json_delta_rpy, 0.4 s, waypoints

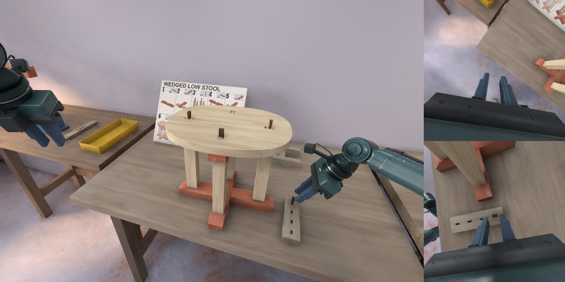R 498 -378 64, 25 42 -87, 85 -52 -1, 24. L 574 243 293, 35 -3 -94, -13 -99 -2, 24. Base. Camera 117 -20 524, 84 -19 -51, -22 -98 0

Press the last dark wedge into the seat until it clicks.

{"right": {"position": {"x": 5.3, "y": 8.9, "z": -20.5}, "rotation": {"roll": -0.1, "pitch": 0.0, "yaw": 0.0}}, "left": {"position": {"x": 0.0, "y": 0.5, "z": -0.1}}}
